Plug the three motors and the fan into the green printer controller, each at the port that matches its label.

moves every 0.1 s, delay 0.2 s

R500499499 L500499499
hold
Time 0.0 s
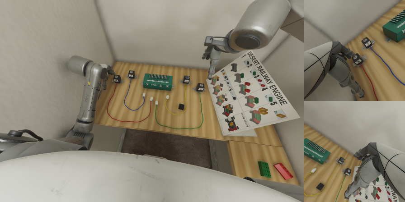C558 R554586349500600500516500599104t509490633i525612635m507613635r489613631e631551295 L429637374500600500484500401104t509510633i525388635m506387635r489387631e413638281

Rr500489501
Rr499455493
Ri501500500r499436468
Rr500445443
Rr501474448
hold
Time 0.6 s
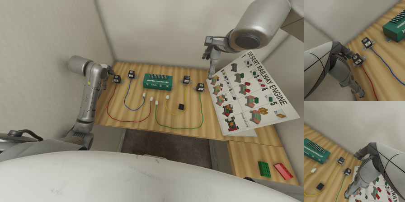C558 R554586349500600500516500599104t509490633i525612635m507613635r488569624e631551295 L429637374500600500484500401104t509510633i525388635m506387635r489387631e413638281

hold
Rt500502501i500499500
Rt501506501i500496501m500496500
Rt501509501i500493501m500493500
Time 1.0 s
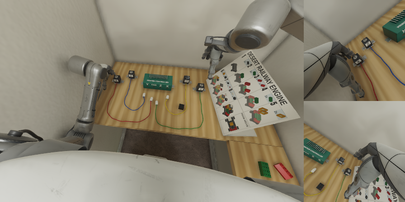C558 R554586349500600500516500599104t509490633i526612635m507613635r489543572e631551295 L429637374500600500484500401104t509510633i525388635m506387635r489387631e413638281

Rt502510500i500490500m500490500
Rt501507500i500489500m500489500
Ri500491499m500489500
Rt500502499i500491500m500489500
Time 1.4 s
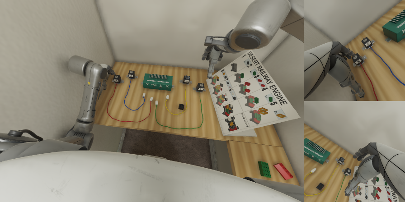C558 R554586349500600500516500599091t510498635i526604636m506606635r489543572e631551295 L429637374500600500484500401104t509510633i525388635m506387635r489387631e413638281

Rt501506500i500490500m500489500
Rt501509500i500489500m500489500
Rt502510500i500489500m500489500
Rt502509500i500489500m500489500
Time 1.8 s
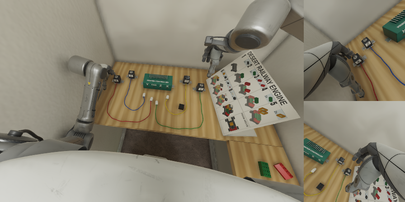C558 R554586349500600500516500599072t511504634i526592636m506592635r489543572e631551295 L429637374500600500484500401104t509510633i525388635m506387635r489387631e413638281

Rt502510500i500495500m500495500
Rt502510500i500496500m500496500
Rt500504499i500496499m500497499r500500499
Rt501519496i499488498m500488497r500500497
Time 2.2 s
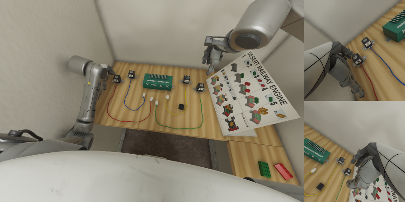C558 R554586349500600500516500599046t513517634i526579636m506579635r489543572e631551295 L429637374500600500484500401104t509510633i525388635m506387635r489387631e413638281

Rt500501500i500499500m500499500r500500499
Rr500500501
Rt499494502i500506501
Rr500500501
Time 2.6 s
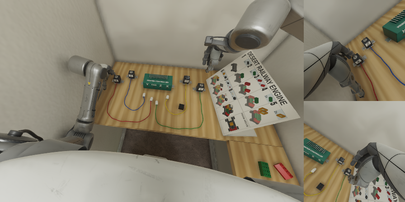C558 R554586349500600500516500599026t515529632i525571634m506572634r489543570e631551295 L429637374500600500484500401104t509510633i525388635m506387635r489387631e413638281

hold
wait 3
R499499498
R499499497
hold
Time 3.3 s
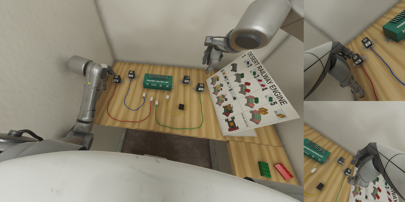C558 R554586349500600500516500599037t514523634i525577635m506577635r489543572e631551295 L429637374500600500484500401104t509510633i525388635m506387635r489387631e413638281

hold
R500499499
R499499499
R496501498499501502500
R491504496497502505500e497500503
R485508494495504509500e496500504
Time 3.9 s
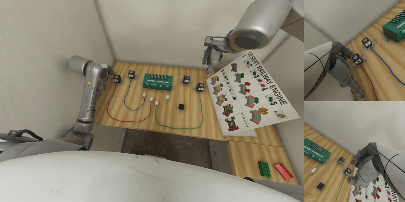C558 R554586349500600500516500599037t514523634i525577635m506577635r489543572e630551295 L429637374500600500484500401104t509510633i525388635m506387635r489387631e413638281

R478511492493506512500e496500506
R473514489490509515500e494501508
R468515487487512517500e490501511
R464516485484515519500e489501512
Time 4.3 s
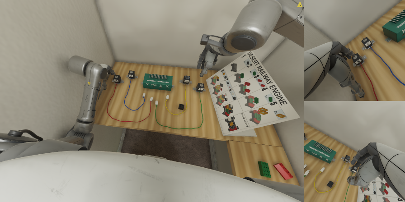C558 R547589347488599493521510597037t514523634i525577635m506577635r489543572e629551297 L429637374500600500484500401104t509510633i525388635m506387635r489387631e413638281

R462516483481519520500e487501513
R460516481477523520500e487500514
R459515481474527520500e486501514
R460515482471532518500e486499514
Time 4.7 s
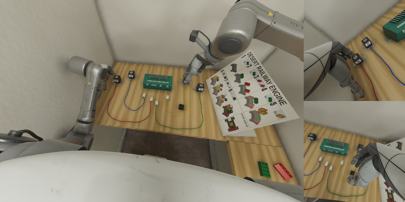C558 R531597340459588477535539585037t514523634i525577635m506577635r489543572e625552302 L429638374500600500484500401104t509510633i525388635m506387635r489387631e413638280

R462514484468536515500e483499515
R463514486465539512500e481499516
R466515489463543508500e480498516
R470518493462546503500e481498515
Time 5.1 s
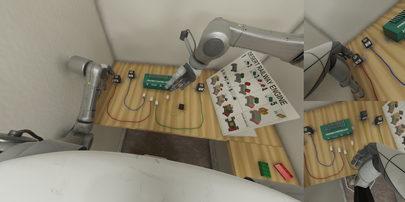C558 R513602332427562472550577539037t514523634i525577635m506577635r489543572e618551308 L429637374500600500484500401104t509510633i525388635m506387635r489387631e413638280

R475519497461548499500e481497514
R479522501460550496500e480496514
R484525504460551492500e480497513
R489527506462550489500e480498513
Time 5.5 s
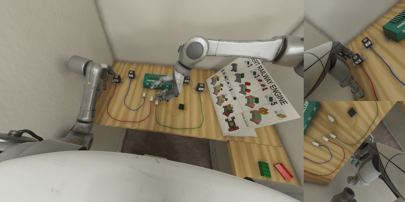C558 R499609330413548498545579459037t514523634i525577635m506577635r489543572e609549315 L429637374500600500484500401104t509510633i525388635m506387635r489387631e413638281

R493528508463550487500e480496512
R496529510465550486500e481497511
R500528512468548485500e482496510
R504528513471546485500e484497508
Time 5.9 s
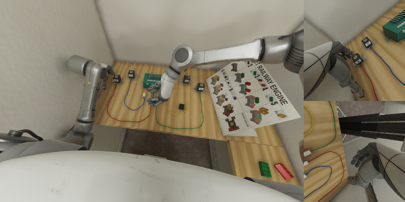C558 R494621334432569525500534406037t514523634i525577635m506577635r489543572e601546320 L429637374500600500484500401104t509510633i525388635m506387635r489387631e413638281

R506526514474544486500e484497507 Le501500503
R508524514477541487500e486496506
R509521515480537488500 Le500499502
R509519514484533489500
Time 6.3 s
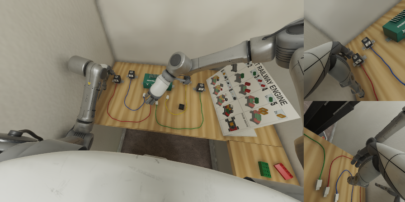C558 R496635340469592524440500420037t514523634i525577635m506577635r489543572e593545324 L429637374500600500484500401104t509510633i525388635m506387635r489387631e414638280

R509516513487529491500
R508511511490524493500
R507509508493518495500
R506506506496513496500
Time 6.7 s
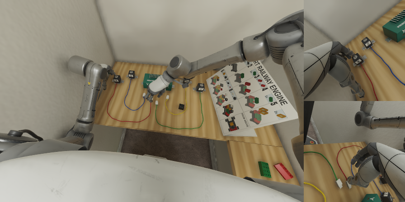C558 R501643346493599508409497460037t514523634i525577635m506577635r489543572e588543325 L430637374500600500484500401104t509510633i525388635m506387635r489387631e413638280

R503503503498507498500
hold
R501499499500500500500
hold
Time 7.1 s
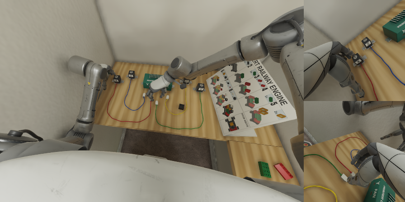C558 R503647349500600500402500479037t514523634i525577635m506577635r489543572e586542326 L429637374500600500484500401104t509510633i525388635m506387635r489387631e413638280

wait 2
R500499498
R501509498
R502527499
R503534499501501500500
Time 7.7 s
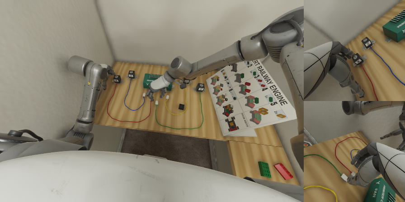C558 R503647349500600500402500479037t514523634i525577635m506577635r489543572e586542326 L429637374500600500484500401104t509510633i525388635m506387635r489387631e413638280

R502525499
R501512499
hold
hold
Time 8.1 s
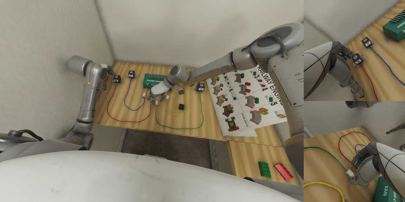C558 R504659349500600500402500480037t514523634i525577635m506577635r489543572e585552326 L429637374500600500484500401104t509510633i525388635m506387635r489387631e413638280

hold
hold
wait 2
R501499499
hold
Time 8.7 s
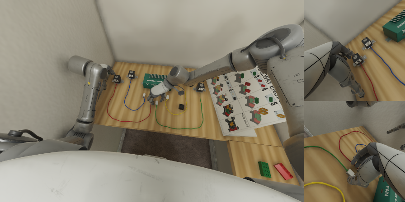C558 R504659349500600501402500480037t514523634i525577635m506577635r489543572e585553326 L429637374500600500484500401104t509510633i525388635m506387635r489387631e413638280

hold
R501506499t501505500i500497500m500497500
R501512499t501508500i500493500m500493500
R501512499499500501500t502511500i500490500m500490500
R500508499t502511500i500489500m500489500
Rt500502499i500499499m500499499
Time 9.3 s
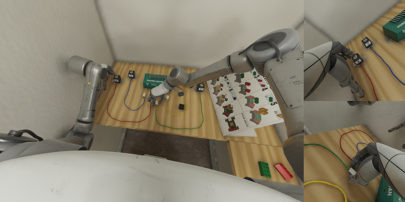C558 R504662349500600500402500480027t515529634i525573635m506573635r489543572e585555326 L429637374500600500484500401104t509510633i525388635m506387635r489387631e413638280

R501501498t501511497i500495498m500495498r500500498
Rt502520493i499491497m500492496r500500497
Rt502521493i499489497r500500497
R500500499t502520493i498489497m500491497r500500497
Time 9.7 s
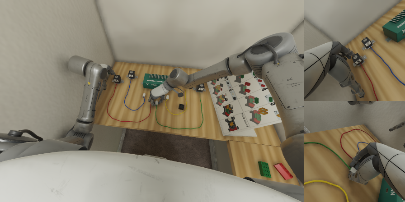C558 R504664349500600500402499480014t516536633i525567635m506566634r489543571e585558326 L429637374500600500484500401104t509510633i525388635m506387635r489387631e413638280

Rt501517494i498492497m500492497r500500497
Rt502520493i498490497m499491497r500500497
Rt502523491i498489496m499489495r500500497
Rt502524490i498488496m499488495r500501497
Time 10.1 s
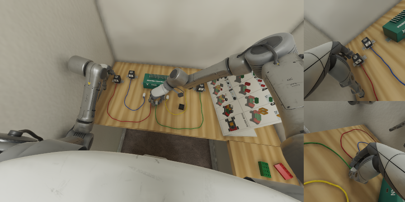C558 R504664349499600500402499480010t517539633i526565635m507565634r489543567e585558326 L429637374500600500484500401104t509510633i525388635m506387635r489387631e413638280

Rt502524490r500501497
R500495499t502524490i498488496r500501497
R498489501500502501500t502524490
R490480507500504502500t502521491i498489496m500489495r500501498
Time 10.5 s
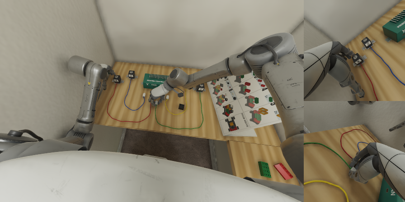C558 R504664349499600500402499480009t517539633i526564635m506565634r489544563e585558326 L429637374500600500484500401104t509510633i525388635m506387635r489387631e413638280

R482475514500506502500t501517494i498491497m501491496
R475480521499507503500t501517494r500502499
R473489526499507503500t501517494
R475498530500506503500t502519493i498490497m499490496
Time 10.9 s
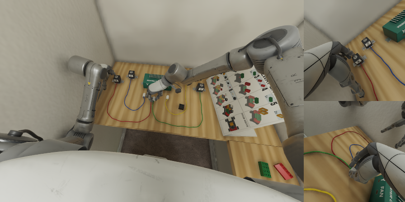C558 R498656354497600499401497487009t517539633i526564635m507565635r489545561e584554327 L429637374500600500484500401104t509510633i525388635m506387635r489387631e413638280

R480503533500506503500t502521492i498489497m499489496
R488506530500504502500t502524491i497488496m499487495
R495506524501502501500t503525490i497487495m500486494
R500505517t503526490
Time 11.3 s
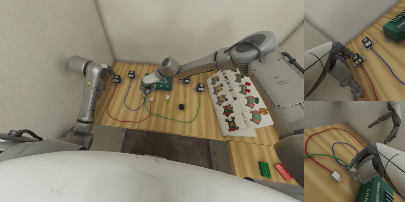C558 R488656367493600498400493496009t517539633i526564635m506565635r489547560e574558328 L430637374500600500484500401104t509510633i525388635m506387635r489387631e414638280

R502502511t503526490i498486495
Rt502523491i498488496m499487495
R501500500t502518494i498490497m499489496
R501499499t502519493
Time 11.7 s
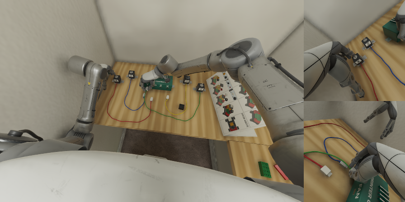C558 R488658374492600499400492496009t517539634i526564635m507565635r489547560e569563329 L430637374500600500484500401104t509510633i525388635m506387635r489387631e414638280

R501499499t502519493
Rt502518494
R501499501t502517494i498491497m499490496
R501498503t501516495
R501498502t501516495
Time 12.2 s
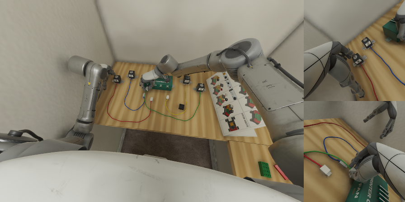C558 R488658375492600499400492496009t517539634i526564636m507565636r489547560e569563329 L430637374500600500484500401104t509510633i525388635m506387635r489387631e414638280

R501499501t501516495m500491496
Rt501516495i499492497
R500500500t501515495
R499500500t501515495
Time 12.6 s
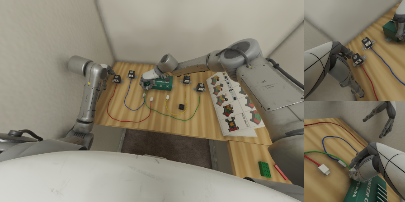C558 R488658376492600499400492496009t516538634i526563636m507565636r489547560e568564329 L430637374500600500484500401104t509510633i525388635m506387635r489387631e414638280

R497499500t501515495
Rt502517494i498492497m499491496
R499499500t502519493i498491497m499490496
R502499501500496501500t502521493i498490497m499490496
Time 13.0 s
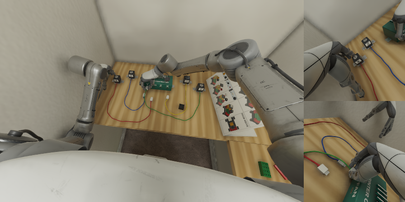C558 R487658376492600499400492497009t516538634i526563635m507564635r489547560e567564329 L430637374500600500484500401104t509510633i525388635m506387635r489387631e413638280

R503498501500493501500t502522492i497489496m500489495
R504498501500492500500t502522492
R503499501501494500500t502521492i498490496m500489495
R502499501501496500500t502519493
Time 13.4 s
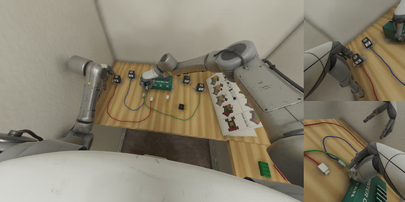C558 R487658377492600498401492492009t516538634i526563636m506564636r489547560e566565329 L429637374500600500484500401104t509510633i525388635m506387635r489387631e413638281

Rt502519494m499490496
Rt502519494i498491497
R501499501t502519494
R502499502501501500500t502523491i497489496m500488494
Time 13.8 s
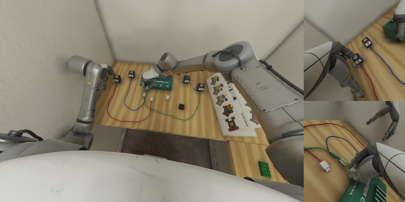C558 R488658377492600498401492485009t517538634i527563635m507564636r489547560e565566329 L430637374500600500484500401104t509510633i525388635m506387635r489387631e414638281

R503499506502505501500t505537482i495481492m499480490r500499501
R505498510504509501500t507547472i494475488m499474486
R507498512504507502500t507547471i495474487m499474485
R508499512503503504500t507546472r500501500
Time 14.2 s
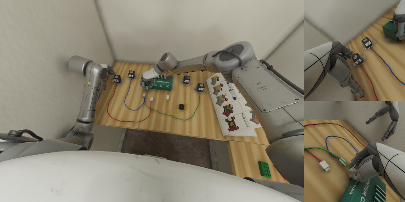C558 R488658378491600500401491490008t517540634i525564636m505565636r489546561e567566329 L430637374500600500484500401104t509510633i525388635m506387635r489387631e414638281

R507499512502502504500t507545472i493474488m500472484r500501499
R506499512502502503500t507545472
R503499507t507544472i493472487
R500499501502501499500t507545472
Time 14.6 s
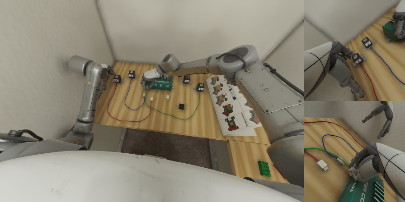C558 R489658380487599502401487493007t517542633i528564636m506567637r489547561e570569329 L430637375500600500484500401104t509510633i525388635m506387635r489387631e414638282

R500499500501501498500t507545472
Rt507546472
Rt507546472
Rt507546472
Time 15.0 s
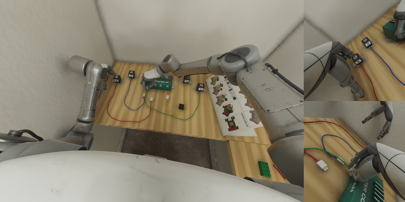C558 R489658379487599502401487493006t517542633i528563636m506566637r489547560e570568328 L430637374500600500484500401104t509510633i525388635m506387635r489387631e413638281

Rt506545473i493474488
R501499500t504533483i495483492m500480489r500499502
R501499499t499505497i498500498m501498496r500497507
R501498499t497485500i500513499m501510498r500498507
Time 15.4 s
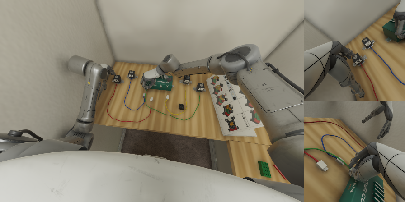C558 R489658378487599502401488493007t517541634i527563636m506566637r489547560e570567328 L430637374500600500484500401104t509510633i525388635m506387635r489387631e414638281

R502495498t497482501i499515500m500512499r500499506
R505488494t497480501i499515501m500512500r500499506
R510483488t498490500i499507500m500505500r500499504
R522483483500501498500t500498500i499501500
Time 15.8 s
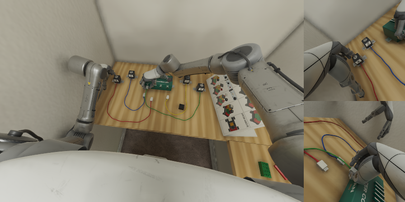C558 R489657378488599503401488494031t515528634i526575635m507576635r489544568e572565328 L430637374500600500484500401104t509510633i525388635m506387635r489387631e414638280

R533486479499501497500i500498500m500498500
R539492478499501497500t500502500
R541498479498502497500
R542505480498502496500
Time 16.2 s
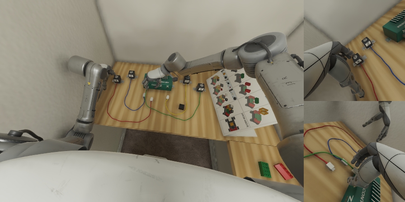C558 R499650371491600503401491495039t514523634i526578635m507578635r489543571e586555326 L430637374500600500484500401104t509510633i525388635m506387635r489387631e414638280

R540509481498501496500
R533513484499501496500
R525515488499501497500
R515515493499501497500
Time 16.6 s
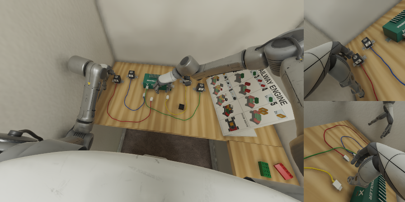C558 R515652364495600502400495498038t514524634i526578635m507578635r489543571e595552322 L429637374500600500484500401104t509510633i525388635m506387635r489387631e413638280

R507513496499501498500
R502507498
hold
R500498499500500499500
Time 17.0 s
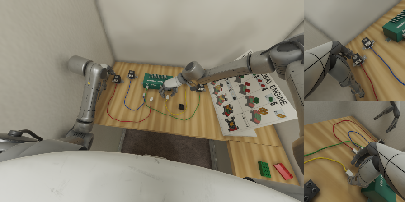C558 R522659361499600500400499499038t514524634i526578635m507578635r489543571e598554321 L429637374500600500484500401104t509510633i525388635m506387635r489387631e413638280

hold
R500499499
hold
hold
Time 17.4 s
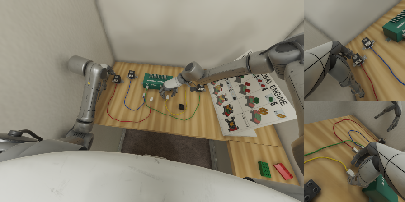C558 R522659361500600500400500500038t514524634i526578635m507578635r489543571e598554321 L429637374500600500484500401104t509510633i525388635m506387635r489387631e413638280

R500506498t500502500i500497500m500497500
R500511498500501500500t501506500i500493500m500493500
R500511499t501509500i500490500m500490500
R501507499t502510500i500489500m500489500
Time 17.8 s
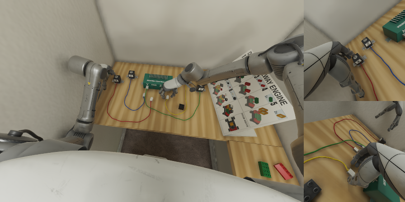C558 R522662360500600500400500500033t514525634i526575635m507575635r489543571e597556321 L429637374500600500484500401104t509510633i525388635m506387635r489387631e413638280

R501504498t502510500i500495500m500495500
Ri500495500m500495500
R500501499t500504499i499496499m500497499
Rt501514495i498490497m499491497r500500497
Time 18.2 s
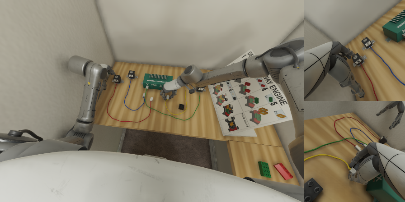C558 R522664361500600500400500501016t516534634i526566636m507565635r489543571e597558321 L429637374500600500484500401104t509510633i525388635m506387635r489387631e413638280

Rt502524490i498487495m499488494
Rt503527489i498487495m499488494r500500497
Rt503526490i498487495m499487494r500500497
Rt502525490r500500497
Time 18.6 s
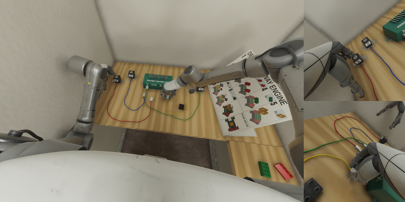C558 R522664361500600500400500500010t516536633i526562635m507563635r489543569e597558321 L429637374500600500484500401104t509510633i525388635m506387635r489387631e413638280

Rt502525490r500500497
Rt503525490i497487495r500501497
R503494497499500501500t503526490r500501497
R507486496497500501500t503526490m500486494r500501497
